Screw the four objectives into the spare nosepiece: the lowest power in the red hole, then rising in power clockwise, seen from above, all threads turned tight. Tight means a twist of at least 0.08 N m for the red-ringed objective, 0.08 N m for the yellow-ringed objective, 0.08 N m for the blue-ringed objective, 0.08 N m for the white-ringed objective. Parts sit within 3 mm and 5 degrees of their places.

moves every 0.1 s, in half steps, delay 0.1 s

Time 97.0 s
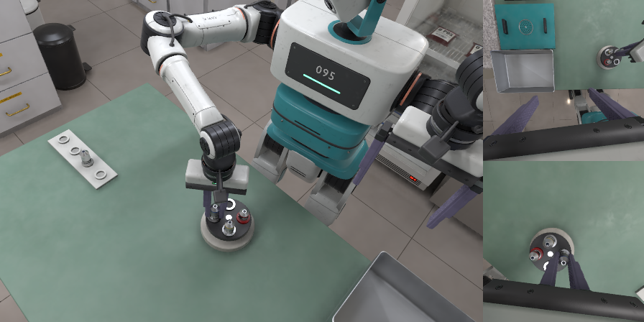C551 R505686360500600500402500517022e469609425 L583623335500600500419500558128e653584341

R500504502500612500500
R500504502500612500500
R498504502500612500500e506488496
R498504502500612500500
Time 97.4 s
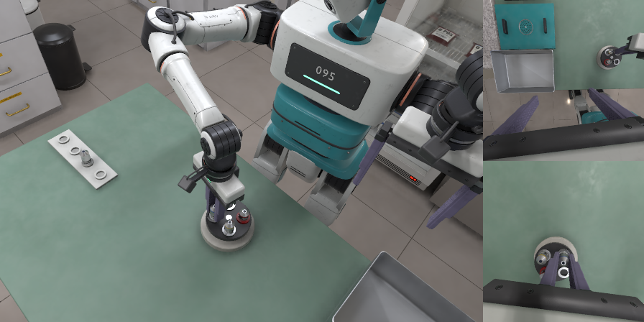C551 R505686359500600500458500591022e470606425 L583623335500600500419500558128e653584341

R498504502500612500500
R498504502500614500500e506484498
R498504502500614500500
R498504502500612500500
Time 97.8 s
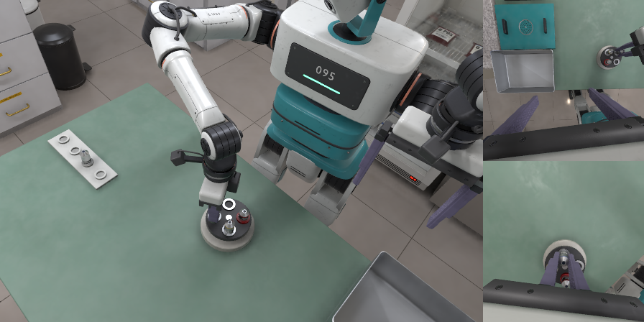C551 R505686359500600500532500595022e471603424 L583623335500600500419500558128e653584341

R498504502500612500500
R498504502500612500500e508480500
R498504504500612500500
R498504504500612500500
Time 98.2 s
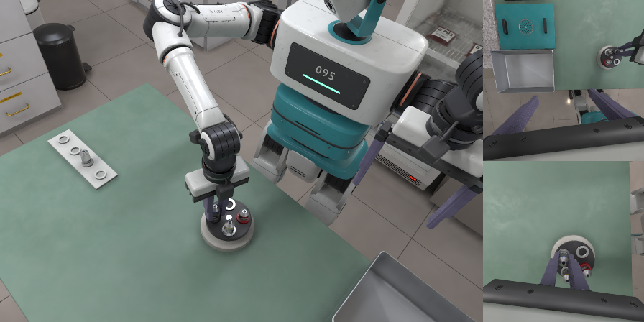C551 R505686359500600500592500538022e473600424 L583623335500600500419500558128e653584341

R498504504500612500500
R498504504500612500500
R498504504500614500500e514476498
R498504504500614500500
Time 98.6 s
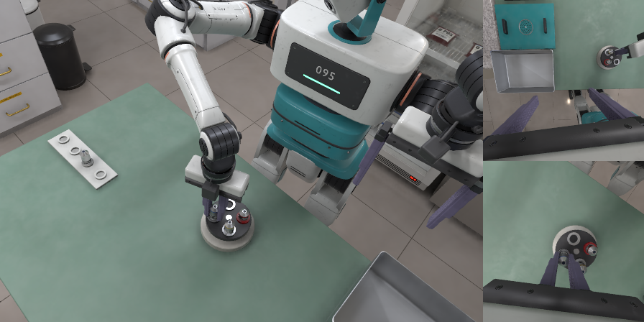C551 R505686359500600500589500455022e474596424 L583623335500600500419500558128e653584341

R498504504500612500500
R500504504500612500500
R500504504500612500500
R500504504500612500500
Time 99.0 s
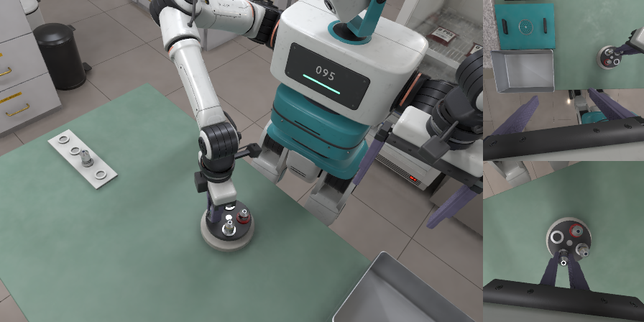C551 R505686359500600500523500403022e478591424 L583623335500600500419500558128e653584341

R500504504500612500500e526470496
R500504504500604500500
R500504504500564500500
R500502502500522500500
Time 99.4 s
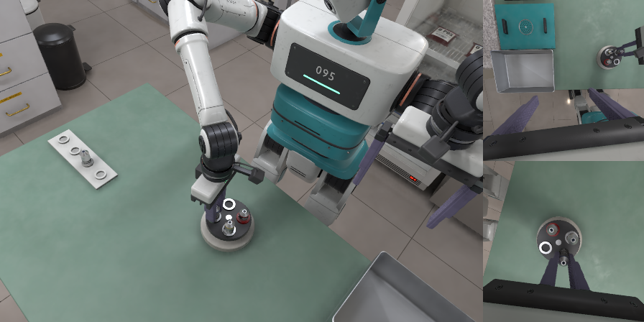C551 R505686359500600500446500416022e483585423 L583623335500600500419500558128e652584341

hold
hold
R500504502500500500514
hold
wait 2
